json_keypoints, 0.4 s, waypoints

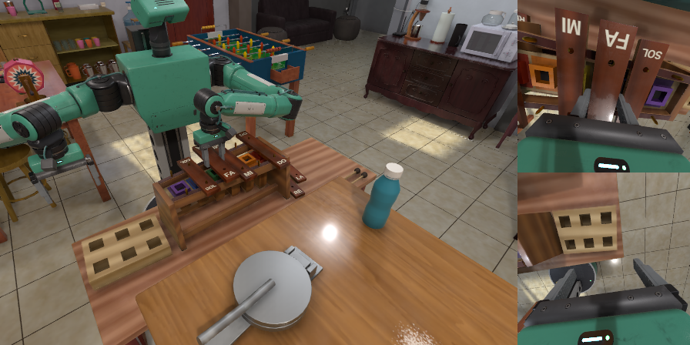R 488 -431 279, 0 1 -100, 9 -100 -1, 110. L 522 -22 243, -1 0 -100, 8 -100 0, 48. Base. Camera 1243 -332 800, -65 44 -62, 55 83 2
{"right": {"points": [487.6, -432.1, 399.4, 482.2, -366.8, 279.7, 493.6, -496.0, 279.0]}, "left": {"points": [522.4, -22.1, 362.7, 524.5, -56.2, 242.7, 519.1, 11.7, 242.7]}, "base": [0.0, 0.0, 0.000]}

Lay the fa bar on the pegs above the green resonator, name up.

{"right": {"points": [488.7, -431.3, 399.9, 483.5, -366.3, 280.0, 493.7, -495.9, 279.7]}, "left": {"points": [523.8, -21.3, 354.7, 525.3, -50.5, 234.5, 520.5, 9.4, 234.9]}, "base": [0.0, 0.3, 0.001]}
